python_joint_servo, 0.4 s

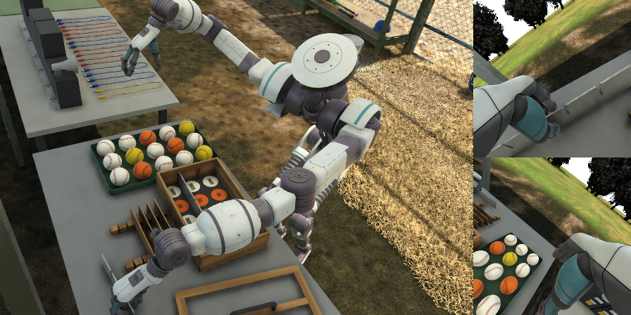R joints 95 104 -25 112 -84 83 -157, 533 -594 342, 1 0 -100, 99 -15 1, 119, tips 21 -14 152, 30 130 154, 6 130 155. L joints 129 6 -101 27 93 -45 10, 1134 51 42, 8 -1 -100, -97 23 -8, 12, tips 21 -42 153, 33 -74 154, 9 -74 154. Torso joints 259. Base. Camera 1471 595 1170, -62 -44 -65, -65 75 11
right.servo_j([1.660, 1.813, -0.436, 1.946, -1.468, 1.457, -2.740])
right.gripper.move(0.119)
right.move_thumb(0.021, -0.014, 0.152)
right.move_index(0.030, 0.130, 0.154)
right.move_middle(0.006, 0.130, 0.155)
left.servo_j([2.250, 0.098, -1.766, 0.466, 1.629, -0.793, 0.181])
left.gripper.move(0.012)
left.move_thumb(0.021, -0.042, 0.153)
left.move_index(0.033, -0.074, 0.154)
left.move_middle(0.009, -0.074, 0.154)
torso.move(0.259)
base.move(0.000, 0.000, 0.000)

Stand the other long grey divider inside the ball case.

left.servo_j([2.250, 0.097, -1.766, 0.465, 1.629, -0.793, 0.181])
left.gripper.move(0.000)
left.move_thumb(0.021, -0.047, 0.153)
left.move_index(0.034, -0.067, 0.154)
left.move_middle(0.009, -0.066, 0.154)
